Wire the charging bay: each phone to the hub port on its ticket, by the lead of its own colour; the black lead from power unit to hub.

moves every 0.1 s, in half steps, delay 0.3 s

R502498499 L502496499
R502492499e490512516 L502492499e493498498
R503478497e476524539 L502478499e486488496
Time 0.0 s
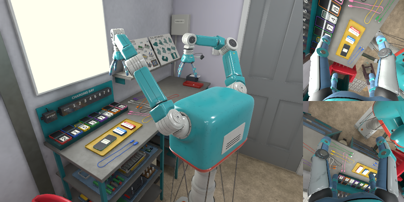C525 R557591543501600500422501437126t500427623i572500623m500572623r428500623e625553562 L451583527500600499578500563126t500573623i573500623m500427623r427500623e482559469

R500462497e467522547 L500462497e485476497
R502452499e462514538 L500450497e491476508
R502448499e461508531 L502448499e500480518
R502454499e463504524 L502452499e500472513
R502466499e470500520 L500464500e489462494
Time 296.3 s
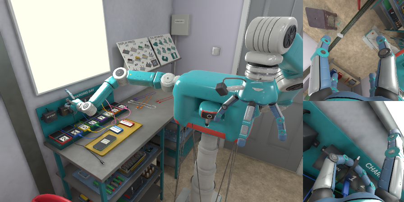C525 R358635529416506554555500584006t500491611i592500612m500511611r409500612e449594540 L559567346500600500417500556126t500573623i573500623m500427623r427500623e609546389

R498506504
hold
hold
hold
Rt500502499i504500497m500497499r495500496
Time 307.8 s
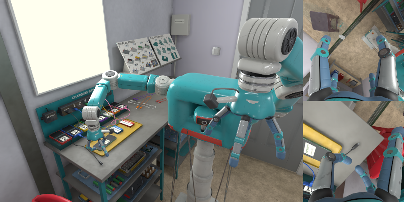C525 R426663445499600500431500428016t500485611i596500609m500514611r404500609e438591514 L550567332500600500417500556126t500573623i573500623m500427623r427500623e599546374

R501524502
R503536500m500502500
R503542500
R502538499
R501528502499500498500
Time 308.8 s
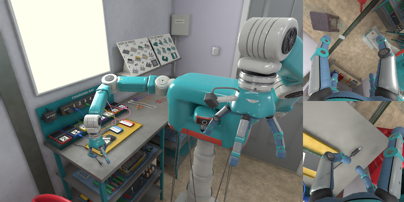C525 R426675445500600500431500428020t500483611i596500609m500517611r404500609e437596512 L550567332500600500417500556126t500573623i573500623m500427623r427500623e599546374

R502514499500492500500t500498500m500502500
R505534496501486502500
R505546496501484502500t500499500
R503546495500484500500
R503538497500490500500
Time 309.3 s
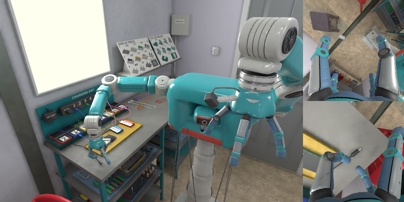C525 R426678445500600500434500425021t500482611i596500609m500517611r404500609e437597511 L550567332500600500417500556126t500573623i573500623m500427623r427500623e599546374

R502526499
R501516502
R501508502
R501502502
hold
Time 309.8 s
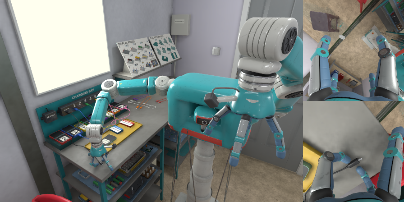C525 R427688444500600501441500419023t500482611i596500609m500518611r404500609e437603508 L550567332500600500417500556126t500573623i573500623m500427623r427500623e599546374

hold
R501496502t500505500m500495500
R501492502
Rt500505500
Rt500504500m500495500
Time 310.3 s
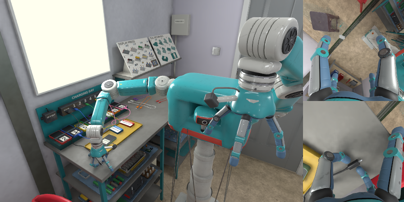C525 R427689444500600501441500420022t500482611i596500609m500518611r404500609e437604508 L550567332500600500417500556126t500573623i573500623m500427623r427500623e599546374

Rt500504500m500495500
Rt500504500m500495500
Rt500500499m500499499
Rt500502498i499500501m500496497r501500501
Rt500504496i496500503m500492494r505500504
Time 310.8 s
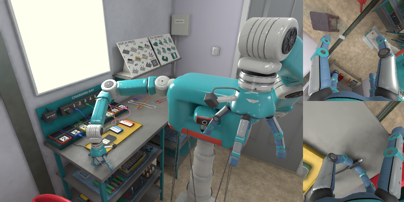C525 R427688444500600501441500420009t500489611i596500609m500512611r404500609e437604508 L550567332500600500417500556126t500573623i573500623m500427623r427500623e599546374

Rt500506496i494500505m500491494
Ri495500504r505500504
R501496502t500506496i495500504r505500504
Ri495500504r505500504
Ri494500504r506500504
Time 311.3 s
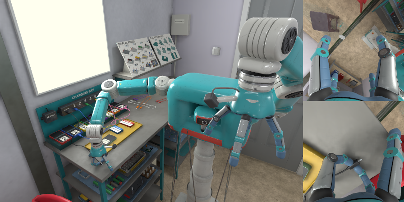C525 R427688444500600501441500420007t500490610i592500612m500510610r408500612e437604508 L550567332500600500417500556126t500573623i573500623m500427623r427500623e599546374

Rr506500504
R500498500
Ri494500504r506500503
hold
Rr506500503
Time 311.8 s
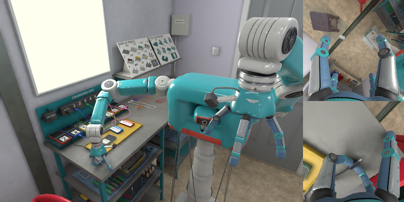C525 R427688444500600501441500420006t500490610i587500616m500510610r414500616e437604508 L550567332500600500417500556126t500573623i573500623m500427623r427500623e599546374

hold
Ri497500502r506500503
hold
hold
hold
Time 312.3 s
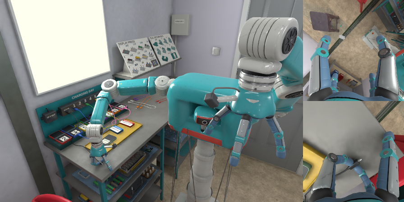C525 R427688443500600500441500420006t500490610i586500617m500510610r417500618e437603508 L550567332500600500417500556126t500573623i573500623m500427623r427500623e599546374

hold
hold
R501498502
hold
hold
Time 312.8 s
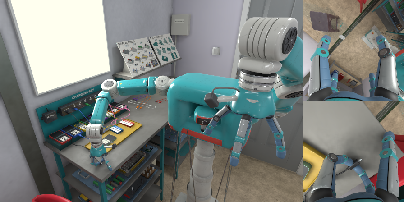C525 R427688443499600501441500420006t500490610i586500617m500510610r418500618e437603508 L550567332500600500417500556126t500573623i573500623m500427623r427500623e599546374

hold
R501498502
hold
hold
Rr504500502
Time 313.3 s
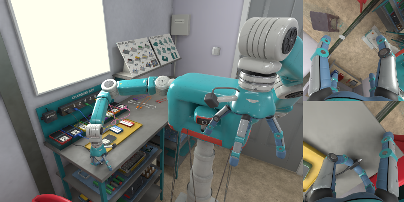C525 R427688443500600501441500420006t500490610i585500617m500510610r419500619e437603508 L550567332500600500417500556126t500573623i573500623m500427623r427500623e599546374

Rt500504497i499500501m500494496r503500502
Rt500502499m500498499r501500501
Rt500499500i499500500m500501500r499500500
Rt500498500i501500499m500502500
Rt500496500i499500501m500503500
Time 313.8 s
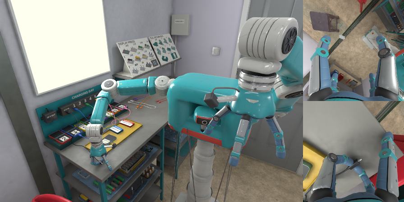C525 R427687443500600501441500420007t500490610i585500618m500510610r420500619e437603508 L550567332500600500417500556126t500573623i573500623m500427623r427500623e599546374

Ri498500501r501500500
Ri499500501m500502500
Ri502500499
Ri501500499
hold
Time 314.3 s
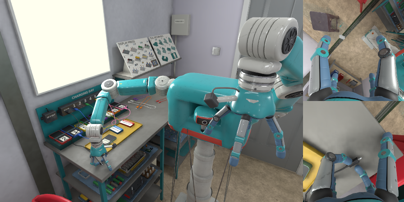C525 R427687443500600501441500420014t500486611i584500618m500513611r419500619e437603508 L550567332500600500417500556126t500573623i573500623m500427623r427500623e599546374

Ri502500499
Ri502500499
R498502501i503500498
R498500501r502500501
hold
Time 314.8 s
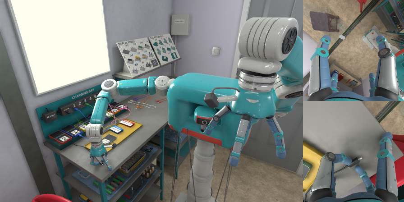C525 R427687443500600501441500420015t500486611i585500618m500514611r419500619e437603508 L550567332500600500417500556126t500573623i573500623m500427623r427500623e599546374

Ri499500501
Ri498500501
hold
hold
Rt500504500i511500491m500496500r485500490
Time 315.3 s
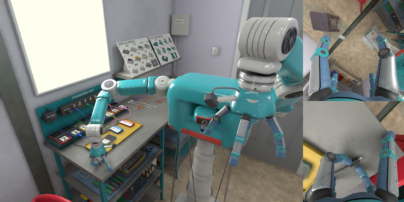C525 R427688444499600501440500420015t500486611i587500616m500514611r419500619e437603508 L550567332500600500417500556126t500573623i573500623m500427623r427500623e599546374

hold
Rt500504500m500495500
Rt500504500m500495500
Rt500499500m500499500
Rt500502498i504500497m500496497
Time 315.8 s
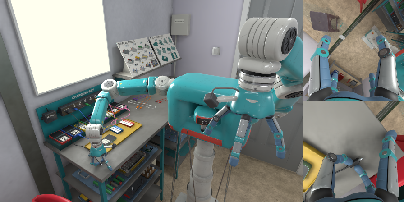C525 R427688444500600501440500420009t500489611i590500614m500511611r407500611e437603508 L550567332500600500417500556126t500573623i573500623m500427623r427500623e599546374

Rt500504496i501500499m500493494r504500503
Rt500506496i497500502m500491493r505500504
Ri494500504m500492494r505500504
Rt500506496i495500504r505500504
Ri494500504m500491494r505500504
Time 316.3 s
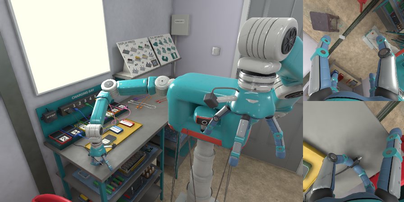C525 R427688443500600501440500420006t500490610i593500611m500509611r406500610e437603508 L550567332500600500417500556126t500573623i573500623m500427623r427500623e599546374

Ri494500504r506500504
Ri494500504r506500504
Ri494500503r506500504
Ri494500503r506500503
hold
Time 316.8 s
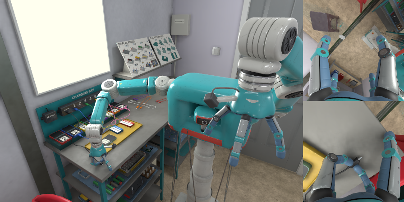C525 R427688443500600501441500420006t500490611i586500616m500510611r414500616e437603508 L550567332500600500417500556126t500573623i573500623m500427623r427500623e599546374

R500498503i494500503r504500502
R500490503i494500503r506500503
R500476503
R500454506500506500500i495500502r505500502
R498436510499512498500
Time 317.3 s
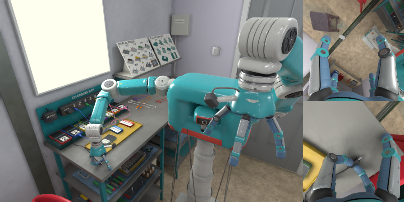C525 R427687444500600501440500420006t500490611i581500619m500510611r419500619e437603508 L550567332500600500417500556126t500573623i573500623m500427623r427500623e599546374

R492424518496524498500
R488422529495538497500
R481434540492552494500
R475450548491562492500
R473464555488570492500
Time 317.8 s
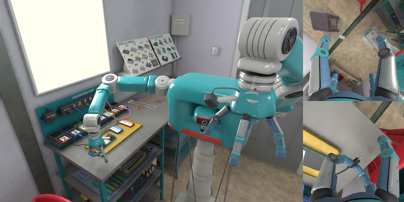C525 R425673446501600499430500429006t500490611i575500621m500510611r425500622e437596513 L550567332500600500417500556126t500573623i573500623m500427623r427500623e599546374

R473474555484574493500
R473476555482574497500
R472476556482574500500
R472476556483574502500
R472478556481574503500
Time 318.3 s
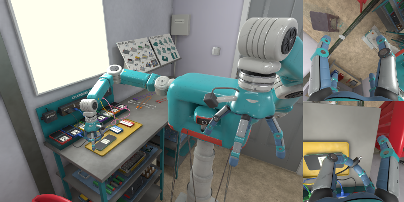C525 R418662460502599485401500485006t500490611i575500621m500510611r425500622e442587529 L550567332500600500417500556126t500573623i573500623m500427623r427500623e599546374

R473478555482574507500
R473476555484574509500
R473474555482574513500
R472474553483574517500
R472474550484570521500e528478523
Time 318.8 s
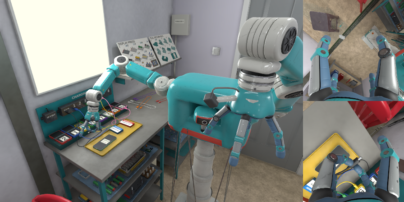C525 R410656474483595473415500552006t500490611i575500621m500510611r425500622e451576544 L550567332500600500417500556126t500573623i573500623m500427623r427500623e599546374

R471474546484568527500
R470472545488568532500
R469470547492570533500
R467468544494568536500
R465470546499568538500
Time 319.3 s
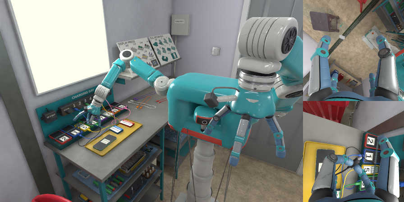C525 R401649488448583481466500594006t500490611i575500621m500510611r425500622e460568551 L550567332500600500417500556126t500573623i573500623m500427623r427500623e599545374

R462472548504562539500
R455474552507556539500
R447476558513546539500
R440478562517534541500
R436480563520524538500
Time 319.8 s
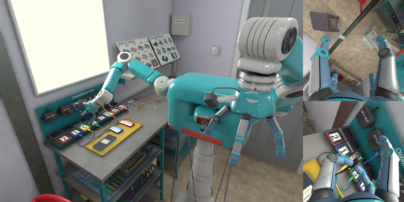C525 R390641502423560521526500597006t500490611i575500621m500510611r425500622e456571549 L550567332500600500417500556126t500573623i573500623m500427623r427500623e600546374

R437482559520520536500
R451486547516516528500
R465490533511510519500
R483492517506504510500
hold
